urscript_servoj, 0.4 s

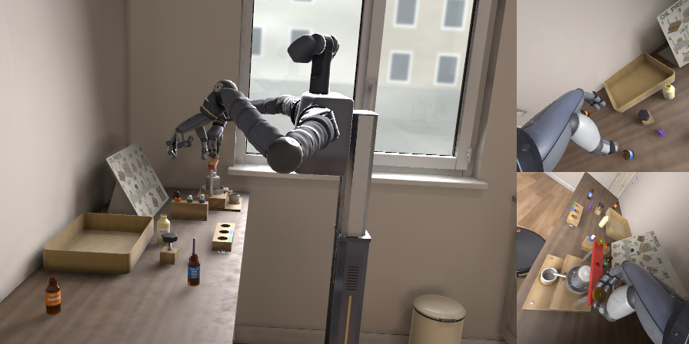R joints 90 85 -100 72 131 -76 -89, 439 -538 216, 0 0 -100, 38 93 0, 20, tips 14 28 124, 24 63 126, 6 62 125, -10 40 63, -21 39 56. L joints 68 69 -43 127 70 -93 49, 469 291 374, -1 0 -100, -100 0 1, 73, tips 15 -3 125, 24 -91 126, 7 -91 125, -10 -40 66, -22 -39 59. Torso joints 829. Base. Camera 298 1838 682, -3 -98 -22, -100 1 6
servoj([1.5628, 1.4802, -1.7475, 1.2586, 2.2818, -1.3325, -1.5511]) # right
rq_move(202) # right
set_thumb([0.014, 0.028, 0.124]) # right
set_index([0.024, 0.063, 0.126]) # right
set_middle([0.006, 0.062, 0.125]) # right
set_ring([-0.010, 0.040, 0.063]) # right
set_little([-0.021, 0.039, 0.056]) # right
servoj([1.1833, 1.2053, -0.7488, 2.2160, 1.2190, -1.6207, 0.8619]) # left
rq_move(62) # left
set_thumb([0.015, -0.003, 0.125]) # left
set_index([0.024, -0.091, 0.126]) # left
set_middle([0.007, -0.091, 0.125]) # left
set_ring([-0.010, -0.040, 0.066]) # left
set_little([-0.022, -0.039, 0.059]) # left
set_torso([0.829])
set_base([0.000, 0.000, 0.0000])

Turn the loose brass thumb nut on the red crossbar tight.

servoj([1.5715, 1.7006, -1.7550, 1.6316, 1.9514, -0.8482, -0.6797]) # right
rq_move(244) # right
set_thumb([0.019, 0.058, 0.113]) # right
set_index([0.021, 0.047, 0.120]) # right
set_middle([0.005, 0.047, 0.119]) # right
set_ring([-0.010, 0.040, 0.059]) # right
set_little([-0.021, 0.040, 0.053]) # right
servoj([1.1682, 1.2062, -0.7410, 2.2200, 1.2124, -1.6175, 0.8625]) # left
rq_move(60) # left
set_thumb([0.015, -0.002, 0.125]) # left
set_little([-0.021, -0.039, 0.059]) # left
set_torso([0.831])
set_base([0.000, 0.000, 0.0002])
